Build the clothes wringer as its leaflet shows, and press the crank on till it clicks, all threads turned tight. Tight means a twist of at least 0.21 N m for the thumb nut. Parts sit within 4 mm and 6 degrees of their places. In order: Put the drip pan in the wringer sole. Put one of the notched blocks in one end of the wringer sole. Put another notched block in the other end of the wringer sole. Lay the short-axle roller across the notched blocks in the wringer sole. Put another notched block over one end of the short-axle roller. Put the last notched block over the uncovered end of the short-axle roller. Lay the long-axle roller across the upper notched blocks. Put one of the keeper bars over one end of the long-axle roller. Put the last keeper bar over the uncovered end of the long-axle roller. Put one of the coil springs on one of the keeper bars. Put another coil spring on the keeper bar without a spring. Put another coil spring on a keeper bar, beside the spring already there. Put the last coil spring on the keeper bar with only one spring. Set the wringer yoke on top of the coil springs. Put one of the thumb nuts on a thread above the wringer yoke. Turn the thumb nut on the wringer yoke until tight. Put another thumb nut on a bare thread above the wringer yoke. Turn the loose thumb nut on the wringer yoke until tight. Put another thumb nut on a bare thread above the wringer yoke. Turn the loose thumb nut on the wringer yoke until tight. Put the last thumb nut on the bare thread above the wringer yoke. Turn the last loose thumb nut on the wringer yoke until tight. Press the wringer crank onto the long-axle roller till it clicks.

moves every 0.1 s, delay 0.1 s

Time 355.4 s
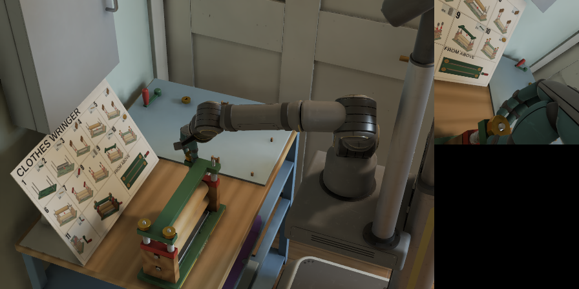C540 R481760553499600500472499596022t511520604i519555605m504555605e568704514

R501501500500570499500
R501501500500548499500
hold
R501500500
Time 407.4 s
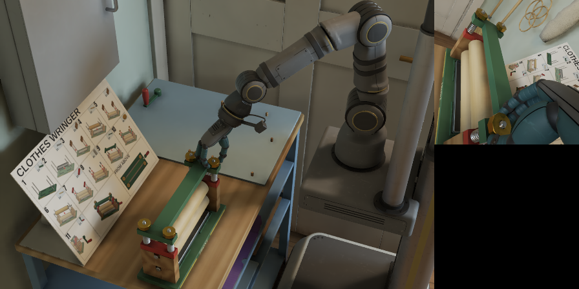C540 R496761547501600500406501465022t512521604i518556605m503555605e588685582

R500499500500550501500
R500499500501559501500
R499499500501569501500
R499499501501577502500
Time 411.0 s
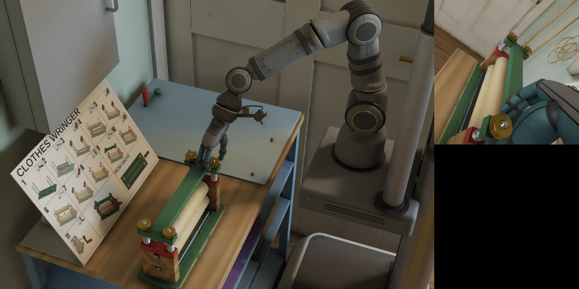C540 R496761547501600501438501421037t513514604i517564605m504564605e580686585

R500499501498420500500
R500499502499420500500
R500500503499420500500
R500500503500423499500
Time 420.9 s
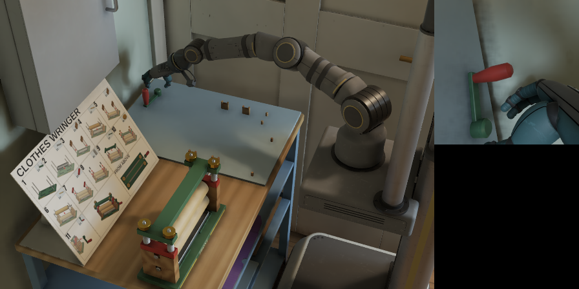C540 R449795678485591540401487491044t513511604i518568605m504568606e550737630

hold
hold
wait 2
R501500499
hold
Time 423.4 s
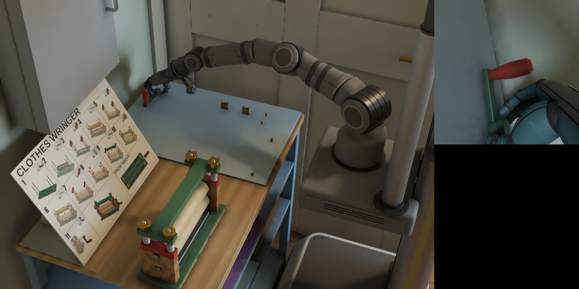C540 R448802678484591539401487491024t513521604i518559605m504557605e549740630

Rt500501500i500496500m500495500
Rt500498500i500495500m500501499
Rt500505499i500498499m500498499
Rt501516496i500493498m500495498
Rt502525492i499488496m500491497
Ri499488496
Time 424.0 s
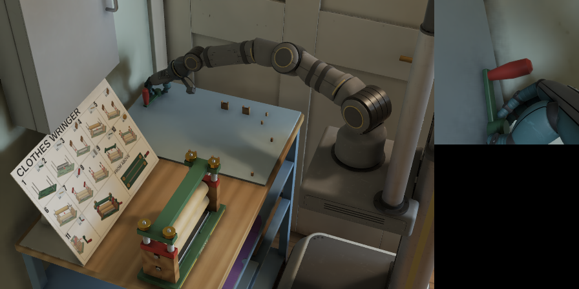C540 R448801678484591539401486491019t513522604i518554605m504554605e549740630

Rt502523492i500487495m500490496
Rt502519494i500489497m500491497
Rt502518494i500490497
R500497500
R500493500
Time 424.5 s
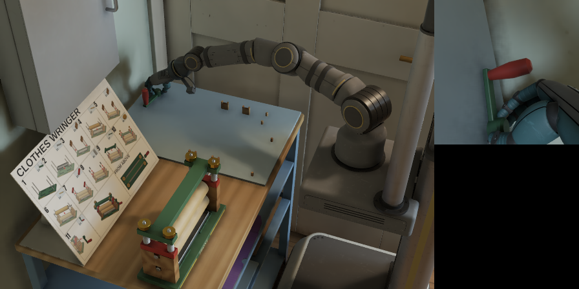C540 R448801678484591539401486491017t513524604i518553605m503554606e549740630

R501485500
R502477498500501500500
R506469492501504498500
R512464484501507497500
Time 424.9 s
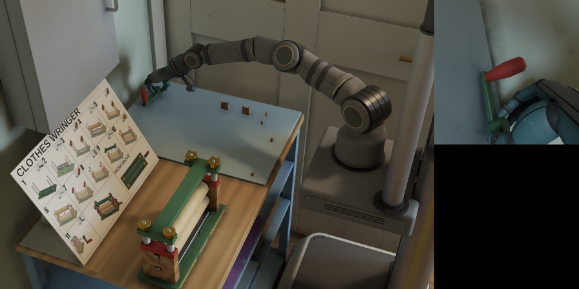C540 R449798677484591539401487491017t513524604i518553605m503553606e550738630

R523463471502513494500t501519493m501491496
R535466460503519491500t501521492i499488496m501490496
R545471450503526489500t502524491i499486495m501489495
R553474444502532488500t502524490e503438417
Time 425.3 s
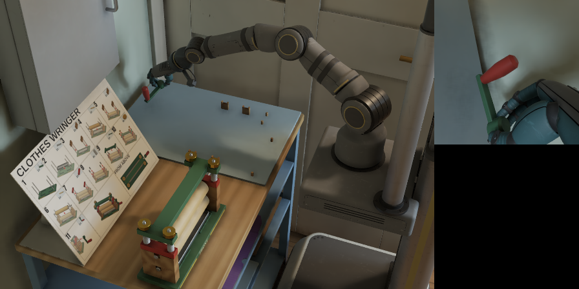C540 R454788670493590542400492501016t513525604i518553605m503553605e550720622

R555476441500536488500
R554478439498537488500
R551480438495538487500
R547482438492537486500
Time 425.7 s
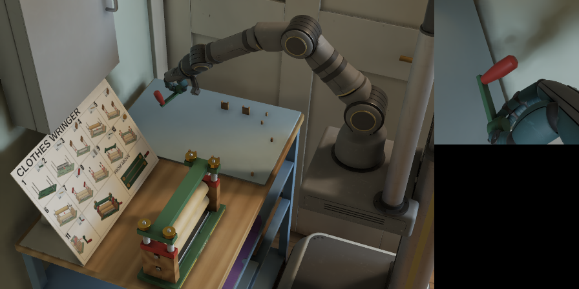C540 R470782652518589541406504533016t513525604i517554605m503553605e552703599

R542484440489537485500
R538485442487536485500
R533486445484535485500
R530486447482535485500
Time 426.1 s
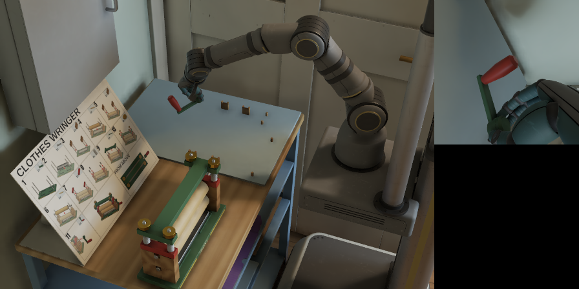C540 R484777634543588521427520565016t513525604i517554605m503553605e555699590

R526487450481534485500
R522488452480533485500
R519488455479532485500t500523491i500485494m501488495
R517488457477531485500
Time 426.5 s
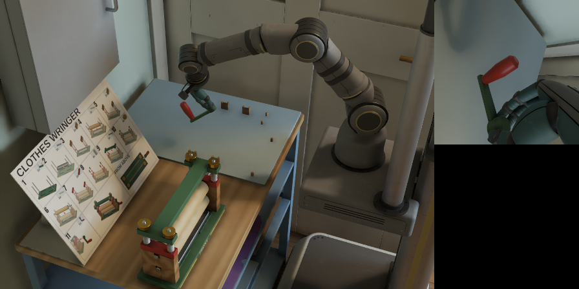C540 R493772617556581487458542580016t514525604i517554605m503553605e554700589

R515489459476531485500
R512489460475530485500
R510490460475530485500
R508490460474529486500
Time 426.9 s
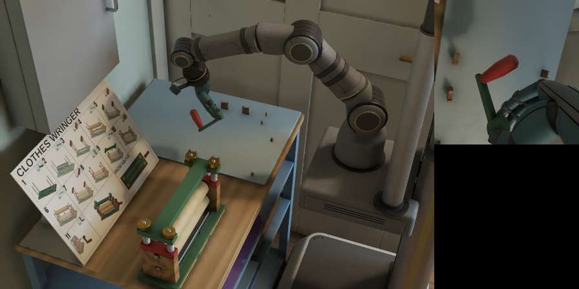C540 R498769603557565450492565576016t513525604i519553605m503553606e551703591

R506490461473528486500
R504490461472528487500
R501490461472528488500
R499491461472528489500
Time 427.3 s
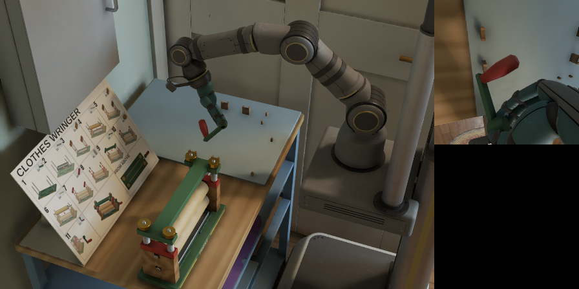C540 R500765590545541420523581554016t513525604i519553605m503553606e549705595

R496494461472527490500
R495499462473526492500
R494510467476523494500
R494521473481520497500
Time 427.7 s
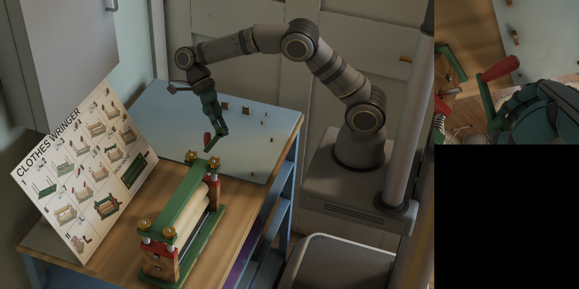C540 R499762577522511403543588520016t513525604i519553605m503553606e550705598

R495534482487514498500
R496542489492509500500
R498544495
R500541498
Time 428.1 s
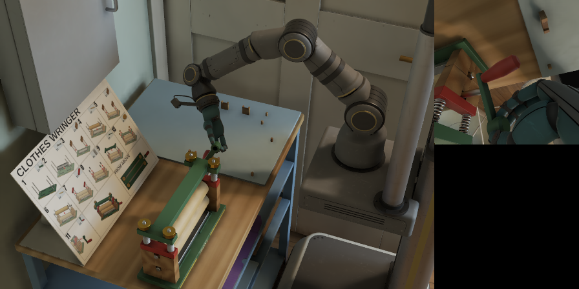C540 R496770570505494400547588497016t513525604i519553605m503554606e549707600

R501533500
R501524500
hold
R500506500500500500500
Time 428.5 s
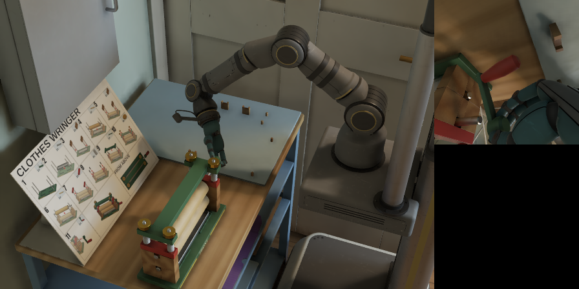C540 R496781570503493400547588495016t513525604i519553605m503554606e545712601

Rt502523491i498485494m501487493
hold
hold
hold
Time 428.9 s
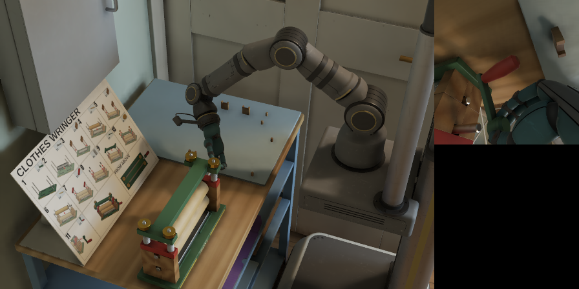C540 R496783570503493400547588495016t513525604i518553605m504553605e544713601

hold
R500499501
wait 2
R500499501501501498500
R500499501502502496500
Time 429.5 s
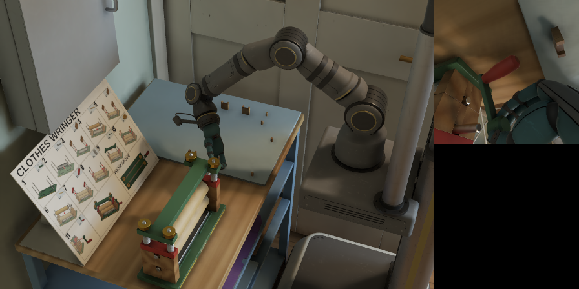C540 R496783570503493400547588495016t514525604i518553605m504553605e544713601

R500499500503503493500
R500499499503504491500
R500499498503505490500
R500499498503505489500
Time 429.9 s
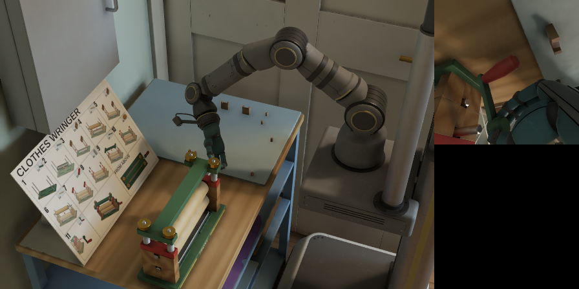C540 R496783570500495400553585496016t514525604i518553605m504553605e544713601

R500499498502505488500
R500499499501505487500
R500499499500505487500
R500500499500505488500
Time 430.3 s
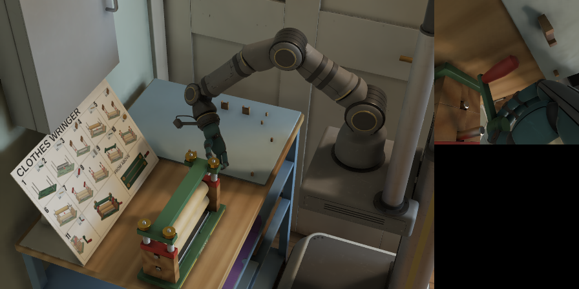C540 R496783569494498400563578494016t514525604i518553605m504553605e544713600

R500500499499505488500
R500500498498505488500
R500500498497505488500
R500500498496505488500
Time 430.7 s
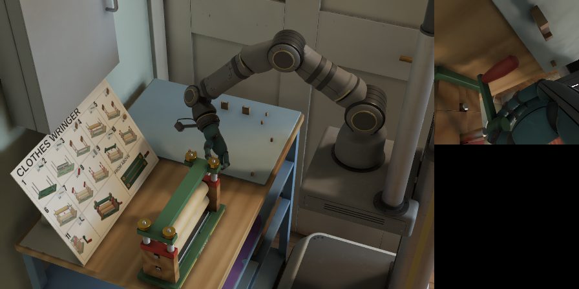C540 R495783568488498401572569490016t514525604i518553605m504553605e543714600

R500500499496505490500
R500499500497504492500
R500499500
hold
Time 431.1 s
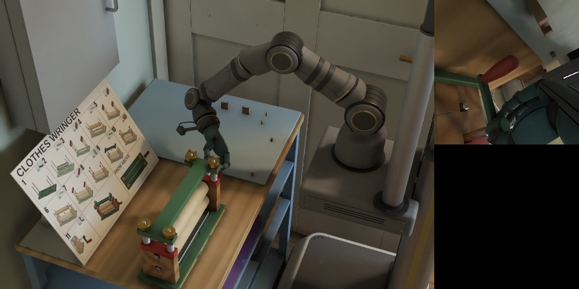C540 R495783568483496402578560484016t514525604i518553605m504553605e542716601

hold
hold
R499500498499501499500
R499500496499501498500
R498500493t500524491i499486495m500488495
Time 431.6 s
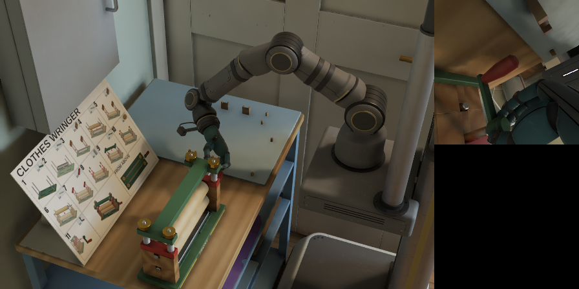C540 R495783568482495402579559483016t514525604i518553605m504553605e542716601

R497500491499501498500
R497500492499501499500
R497500493
hold
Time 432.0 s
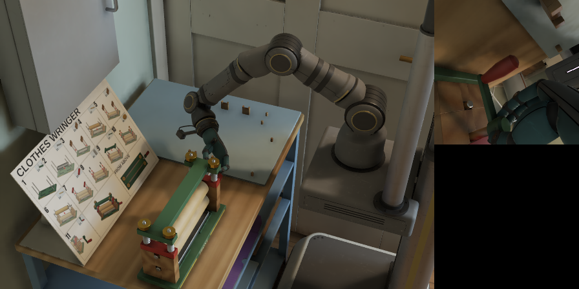C540 R494783565481495402580557481016t513524604i517553605m504553605e541717600

hold
hold
hold
R500499499
R499499498
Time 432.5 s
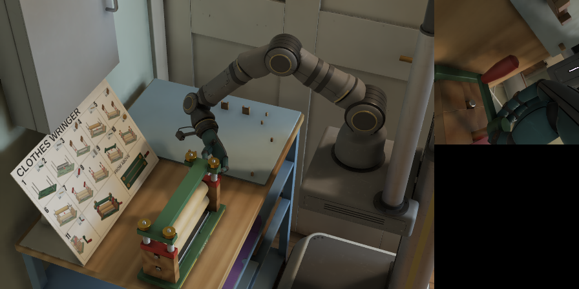C540 R494783564481495402580557481016t513524604i517553605m504553605e541717600

R498499495
R497499494
R497499492
R497499492
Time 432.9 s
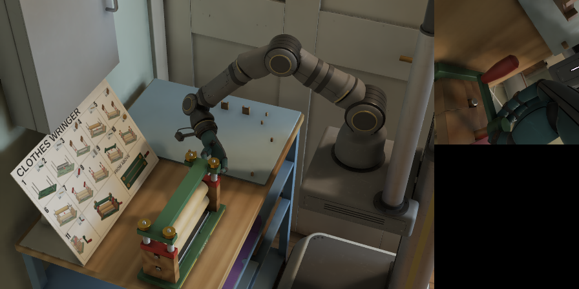C540 R493783563481494402580557481016t513524604i517553605m504553605e541717600

R497499493
R497499493
hold
hold
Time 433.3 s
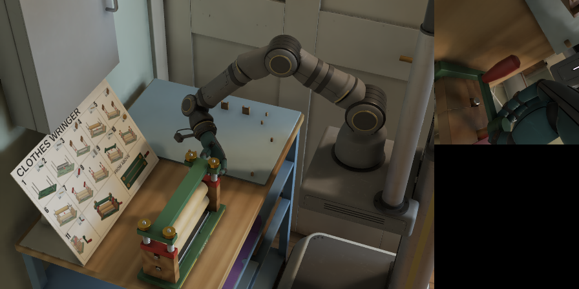C540 R493783562481495402580557481016t513525604i517553605m504553605e540718599

hold
R498499496
R499499498
R501499501
R502499505
R503499507
R503499508
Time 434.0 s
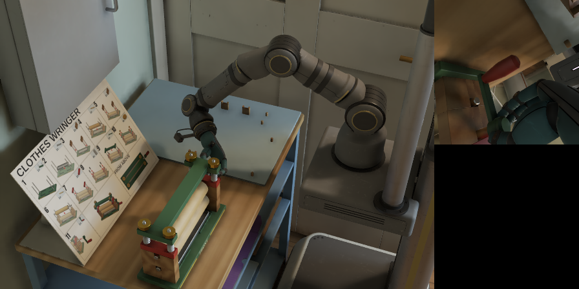C540 R493783562481495402580557481016t513525604i517553605m504553605e541718599

hold
Rm500487494
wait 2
R501499502t500512496i500493498m500493497
R500499499t500499500i500499500m501500500
R499499499i500501500m500501500
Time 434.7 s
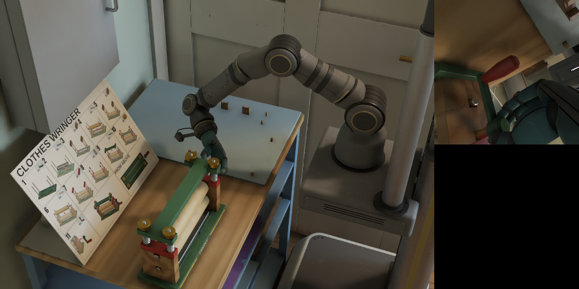C540 R493783563481494402580557481016t513524604i518553605m504553605e541717600

Rt500499500i500502500m500502500
Rt500499500i500502500m500502500
Rt500497500i499502500m500502500
Rt500494500i499507500m500507500
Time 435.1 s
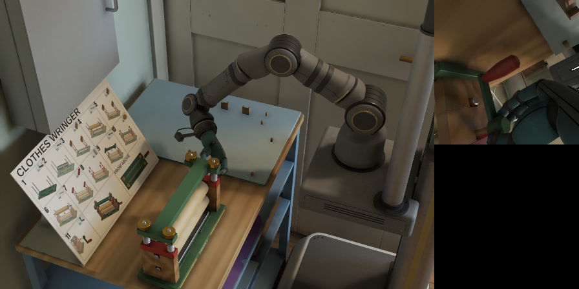C540 R493783563481494402580557481021t513522604i518556605m504556606e541717600

Ri500508500m500506500
Ri500506500m500504500
Rt500499500i501501500
R501500501t500497500i500501500m500502499
R502500504t500496500i500502500m499504499
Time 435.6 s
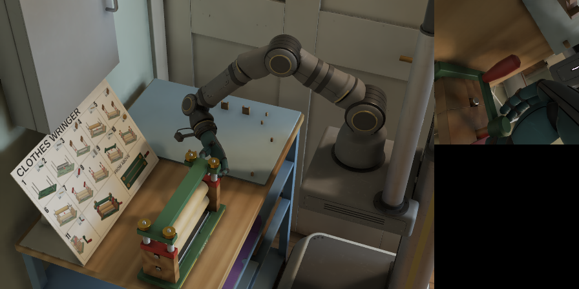C540 R493783562481494402580557481033t513517604i517564605m504562606e541718600

R503499507
R506497514
R509493521
R512485528
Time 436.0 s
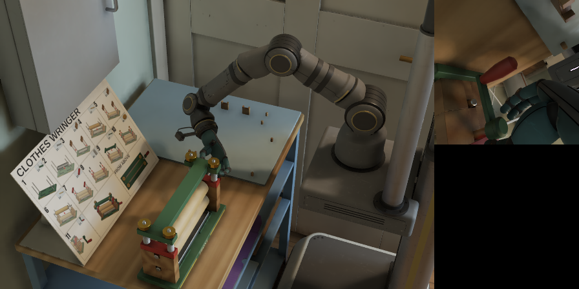C540 R494783564481495402580557481039t513514604i517565605m503566605e541717600

R514475533
R514463534
R514453534
R513450530
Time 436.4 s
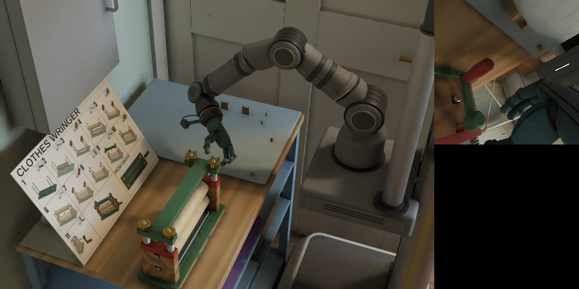C540 R497777573480495402580557481040t513513604i517565605m503566605e545713603

R511451525
R508460519
R506470514
R504482509
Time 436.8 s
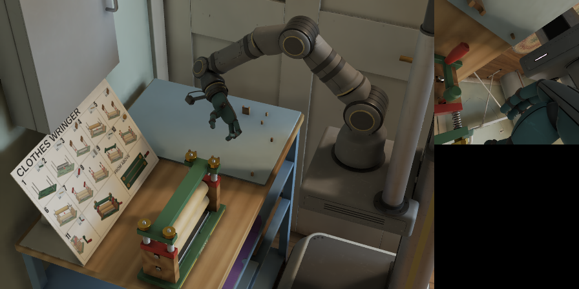C540 R501763581480495402580557481040t513513604i517565605m503566605e551706604

hold
hold
hold
hold
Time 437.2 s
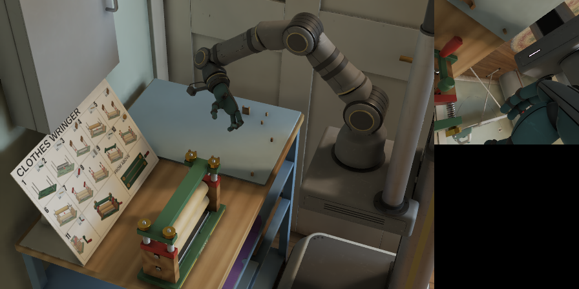C540 R502758583481495402580557481040t513513604i517565605m503566605e553704604

R500500500
hold
hold
hold
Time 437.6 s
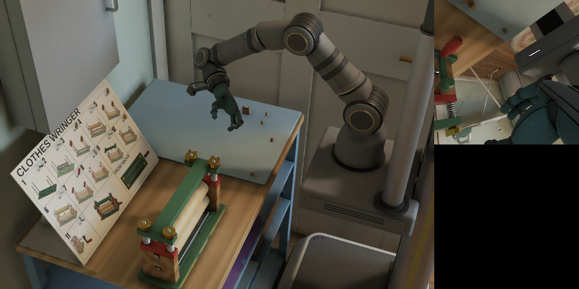C540 R502758583481494402580557481040t513513604i517565605m503566605e553704604

hold
hold
hold
hold
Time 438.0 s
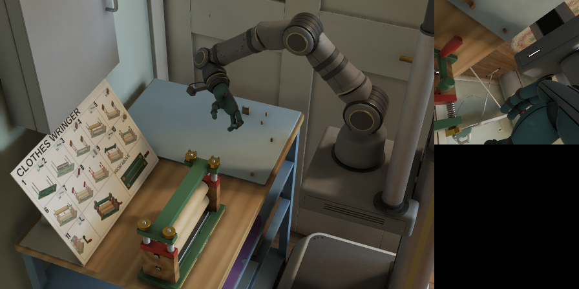C540 R502758583481494402580557481040t513513604i517565605m503566605e553704604

done
